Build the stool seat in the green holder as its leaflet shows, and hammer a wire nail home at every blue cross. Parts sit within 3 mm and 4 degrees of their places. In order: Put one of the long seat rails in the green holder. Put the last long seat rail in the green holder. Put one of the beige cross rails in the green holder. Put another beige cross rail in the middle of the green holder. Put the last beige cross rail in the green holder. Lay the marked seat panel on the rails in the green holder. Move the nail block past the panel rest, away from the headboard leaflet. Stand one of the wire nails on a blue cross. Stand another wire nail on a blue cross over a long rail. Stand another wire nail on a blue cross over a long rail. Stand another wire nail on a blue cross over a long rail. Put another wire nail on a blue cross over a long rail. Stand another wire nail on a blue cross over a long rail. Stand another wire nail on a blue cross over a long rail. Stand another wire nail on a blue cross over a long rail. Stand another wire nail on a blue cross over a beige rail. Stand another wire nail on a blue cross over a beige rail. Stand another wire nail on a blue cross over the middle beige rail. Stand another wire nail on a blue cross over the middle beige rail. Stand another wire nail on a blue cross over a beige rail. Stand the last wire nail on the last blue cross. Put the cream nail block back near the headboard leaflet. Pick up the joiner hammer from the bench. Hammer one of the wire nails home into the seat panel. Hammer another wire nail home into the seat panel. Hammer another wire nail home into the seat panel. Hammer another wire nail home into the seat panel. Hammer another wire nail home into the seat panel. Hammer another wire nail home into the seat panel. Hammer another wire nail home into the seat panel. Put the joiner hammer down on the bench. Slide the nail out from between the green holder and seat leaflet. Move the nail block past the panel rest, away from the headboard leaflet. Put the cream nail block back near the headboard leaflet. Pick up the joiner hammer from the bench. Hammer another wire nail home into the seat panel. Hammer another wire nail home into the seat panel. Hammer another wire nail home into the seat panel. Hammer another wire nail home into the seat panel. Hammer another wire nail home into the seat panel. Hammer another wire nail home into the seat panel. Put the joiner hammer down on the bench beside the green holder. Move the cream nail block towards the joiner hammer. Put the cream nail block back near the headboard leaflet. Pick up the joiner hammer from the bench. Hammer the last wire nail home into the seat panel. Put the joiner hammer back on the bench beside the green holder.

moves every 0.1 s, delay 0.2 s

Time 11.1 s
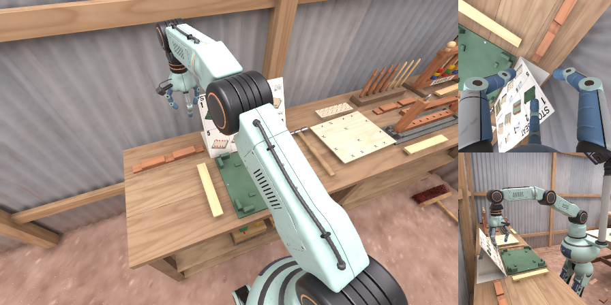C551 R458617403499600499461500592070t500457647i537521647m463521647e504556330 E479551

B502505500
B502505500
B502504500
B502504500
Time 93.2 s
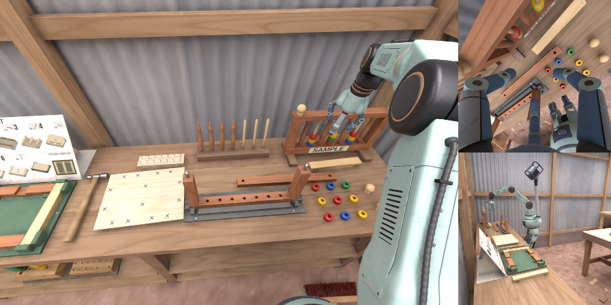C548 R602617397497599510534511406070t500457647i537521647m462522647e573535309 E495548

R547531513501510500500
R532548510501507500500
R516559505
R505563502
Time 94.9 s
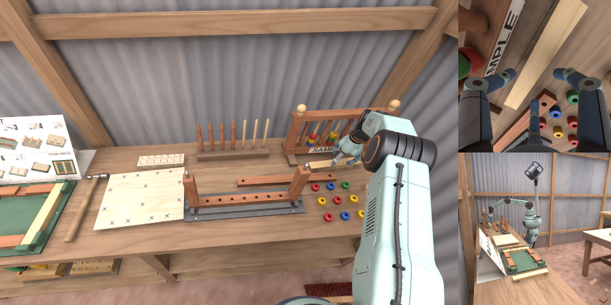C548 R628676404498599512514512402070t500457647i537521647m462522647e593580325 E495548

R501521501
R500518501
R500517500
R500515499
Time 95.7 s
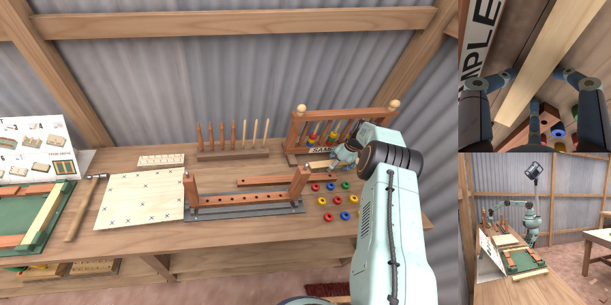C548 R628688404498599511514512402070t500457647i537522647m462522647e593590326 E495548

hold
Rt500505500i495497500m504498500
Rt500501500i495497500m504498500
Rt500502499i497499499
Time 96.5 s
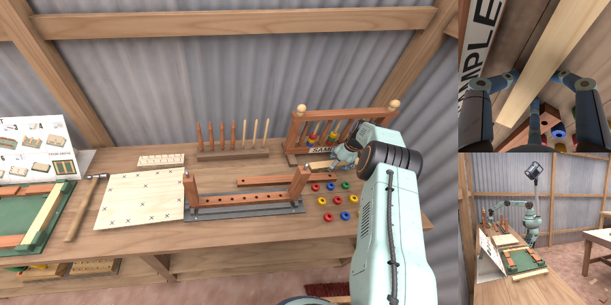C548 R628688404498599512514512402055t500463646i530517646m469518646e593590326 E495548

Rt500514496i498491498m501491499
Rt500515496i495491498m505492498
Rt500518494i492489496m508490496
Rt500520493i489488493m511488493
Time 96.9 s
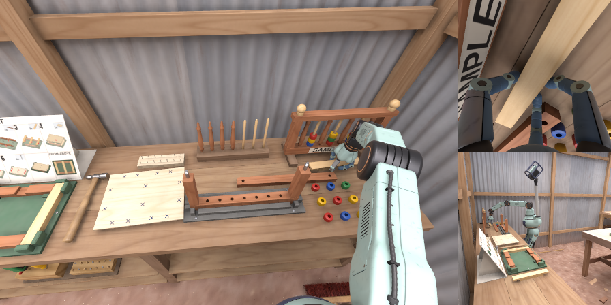C548 R628688404498599511514512402039t500465646i517516643m482516643e593590326 E495548

Rt500522492i487487492m512487492
hold
hold
hold
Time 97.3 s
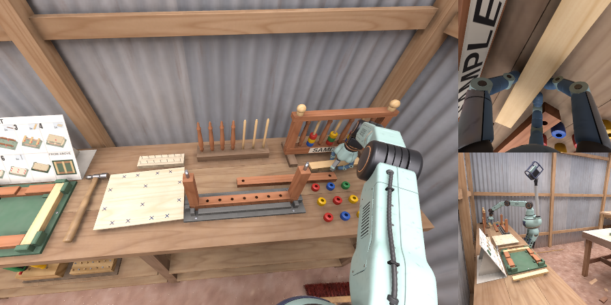C548 R628688404498599511514512402035t500465646i514516642m485516642e593590326 E495548

Ri492487494
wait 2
R500491500
R500480500
R500468500
R500459499500501500500
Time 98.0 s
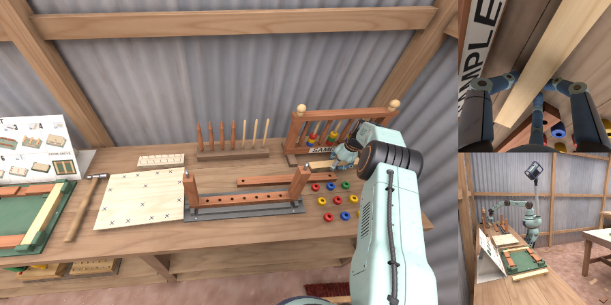C548 R628687404498599511514512402035t500465646i512516642m486516641e593589325 E495548

R500449499
R500443500
R500441500
R500441500
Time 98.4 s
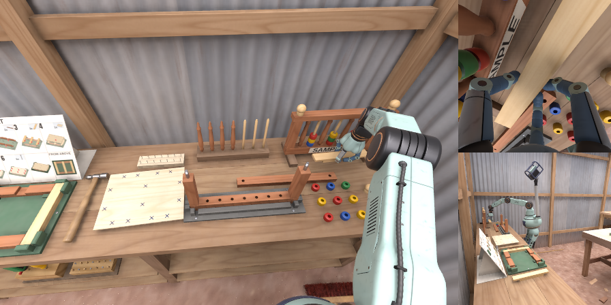C548 R628669404498599512513512402034t500465646i512516642m486516641e592576324 E495548

R500440500
R498442499
R493443498500498500500
R485447495500495500500
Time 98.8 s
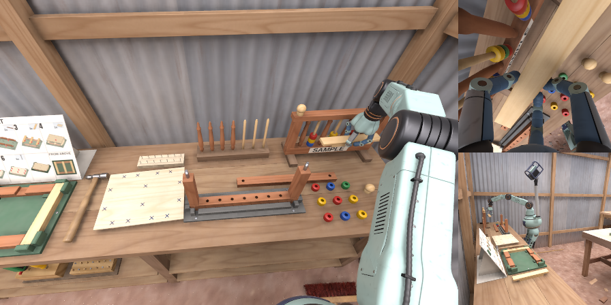C548 R628643404498599512513512402034t500465646i512516642m486516641e591563320 E495548

R470458490499490500500
R456472485499486500500
R448486482500484500500t500523492i493486494m508487495
R445494481500483501500
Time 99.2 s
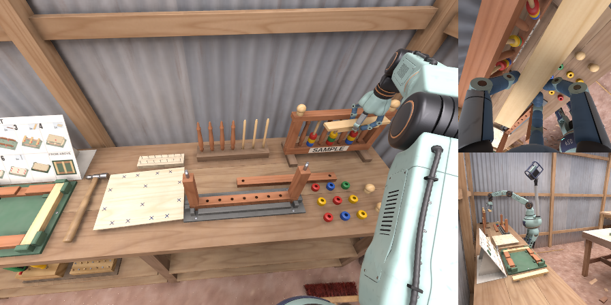C548 R621621401498599512521512403034t500465646i512516642m486516641e585550315 E495548

R445499481499482501500
R445500481499482501500
R444500480500483500500
R445499480500483500500
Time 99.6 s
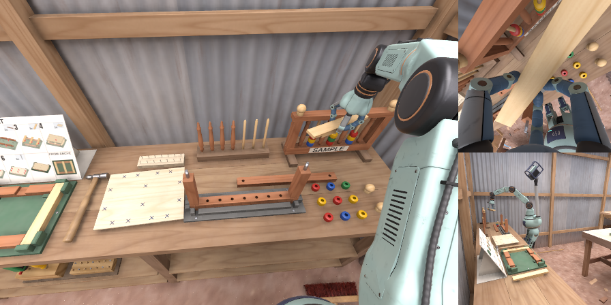C548 R598617393495599511545512412034t500465646i512516642m487515642e573533307 E495548

R444499480499482501500
R445500481499482501500
R445500482499482501500
R445499481500483501500
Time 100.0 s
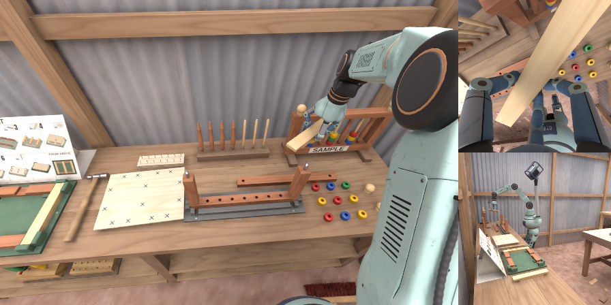C548 R573617384492599509567512427034t500465646i512516642m487515642e562523299 E495548

R444499481500483500500
R444500481499482500500
R444500481499482501500
R445500481500483501500m507486494
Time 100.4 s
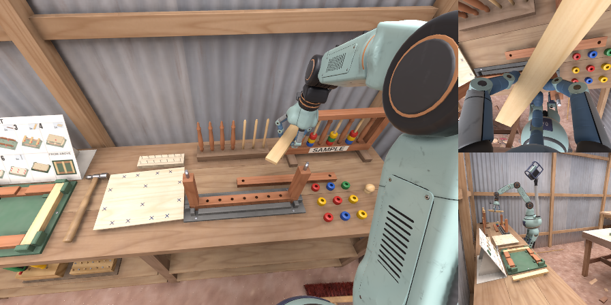C548 R549617375491599507584512447034t500465646i512516642m487515642e553518292 E495548

R445500481500483501500
R445499482499483501500
R445499482499483501500
R446500482500483501500
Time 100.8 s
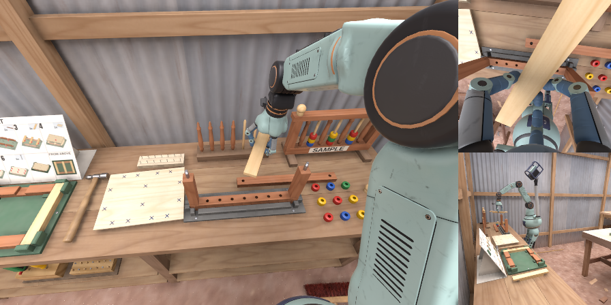C548 R524618366489599504595511471034t500465646i512516642m487515642e545516288 E495548

R450500482500484501500
R454500484500485501500i494485494
R464500488500489501500
R475500492499493501500
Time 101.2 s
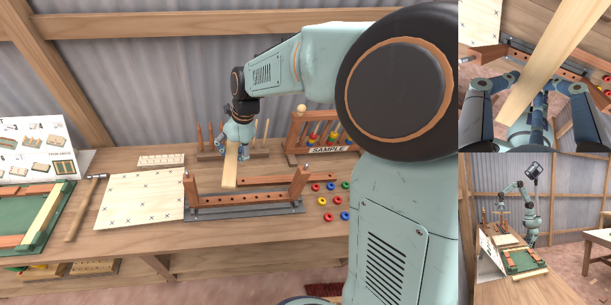C548 R501617358489599501599511496034t500465646i512516642m487515642e537515286 E495548

R488499496499496501500
hold
hold
R500500500
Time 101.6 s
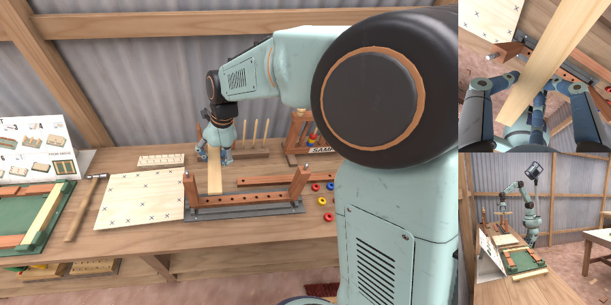C548 R489617354488599499599512509034t500465646i512515642m487515642e533516286 E495548

hold
B500501500
B500503500
B500504500
B500506500
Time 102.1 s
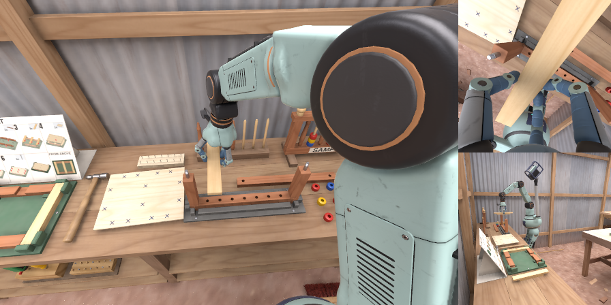C548 R489618354488599498599512509034t500465646i512515642m487515642e533516286 E495548

Rm507485493 B500508500
B500509500
B500511500
Ri492487494m508488494 B500513500
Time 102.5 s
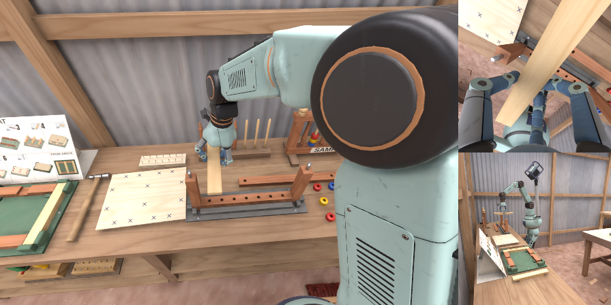C548 R489618354488599498599512509034t500465646i512515642m487515642e533516286 E495548

B500514500
B500516500
B500518500
B500519500
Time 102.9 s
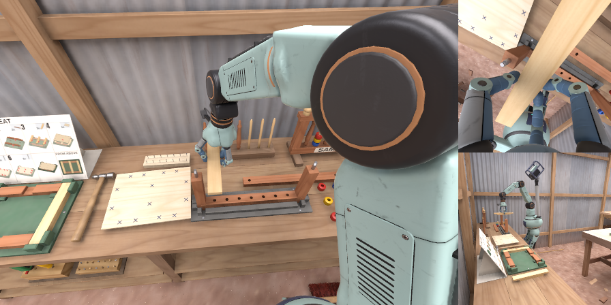C548 R489618354488599498599512509034t500465646i513515642m487515642e532516286 E495548

B500520500
B500522500
B500523500
B500525500
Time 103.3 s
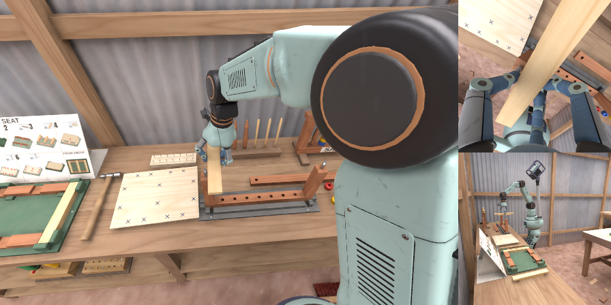C548 R489618354488599498599512509034t500465646i513516642m487516642e533516286 E495548

B500526500
B500528499
B500529499
B500530500
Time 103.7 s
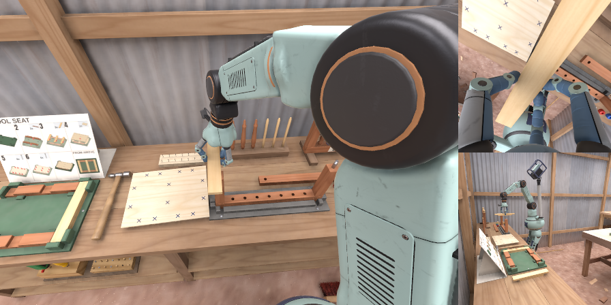C548 R489618354488599498599512509034t500465646i513516642m487516642e531516286 E495548

B500531500
B500532500
B500533500
B500534500
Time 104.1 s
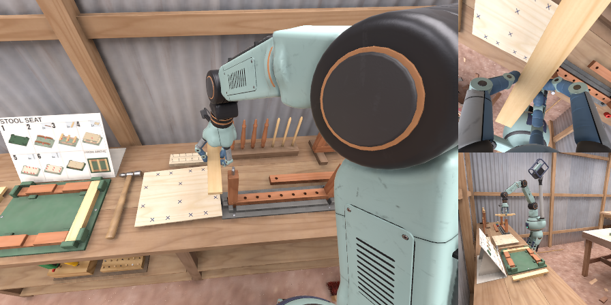C548 R489618354488599498599512509034t500465646i513516642m487516642e533516286 E495548

B500535500
B500536500
B500537500
B500538500
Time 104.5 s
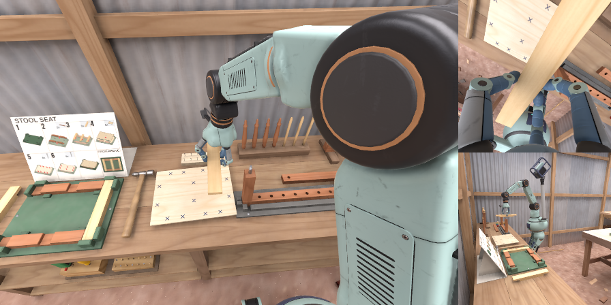C548 R489618354488599498599512509034t500465646i513516642m487516642e533516286 E495548

B499538500
B499538500
B500539499
B500540499
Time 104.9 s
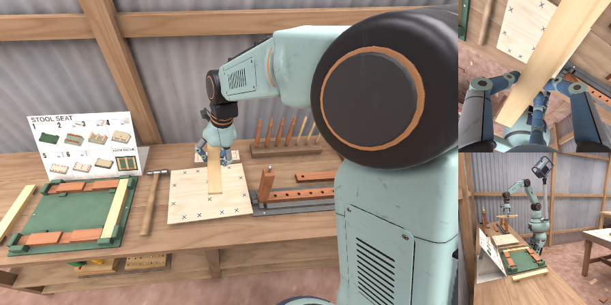C548 R489618354488599498599512509034t500465646i513516642m487516642e533516286 E495548

B500540500
B500540500
B500540500
B500541500
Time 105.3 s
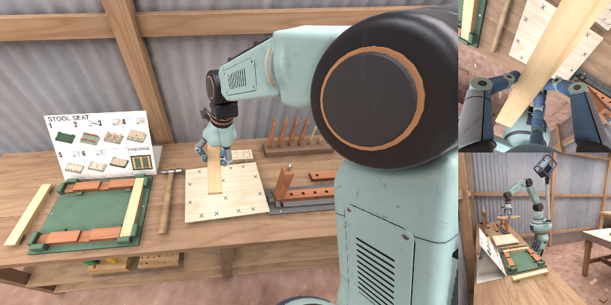C548 R489618354488599498599512509034t500465646i513516642m487516642e533516286 E495548

B500541500
B500541500
B500541500
B500541500
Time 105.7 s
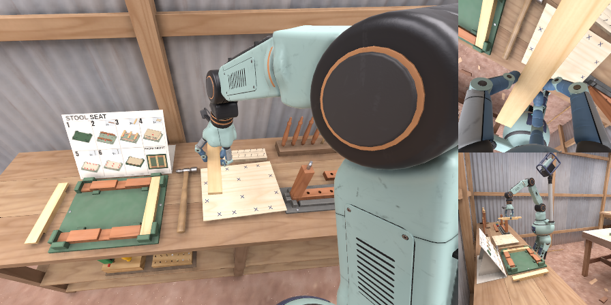C548 R489618354488599498599512509034t500465646i513516642m487516642e533516286 E495548

B500540500
B500540500
B500540499
B500539499
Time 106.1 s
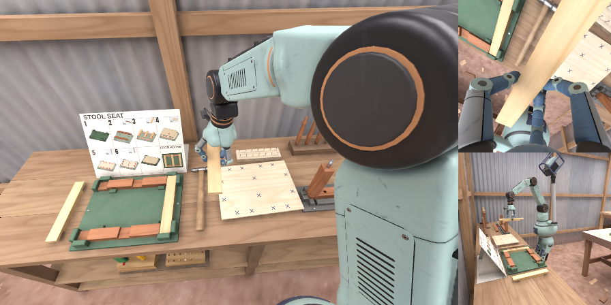C548 R489618354488599498599512509034t500465646i513516642m487516642e533516286 E495548

B500538500
B500538500
B500538500
B500536500
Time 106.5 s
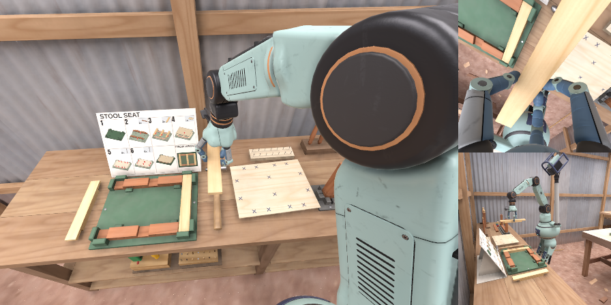C548 R489618354488599498599512509034t500465646i513516642m487516642e533516286 E495548

B500536500
B500535500
B500534500
B500533500
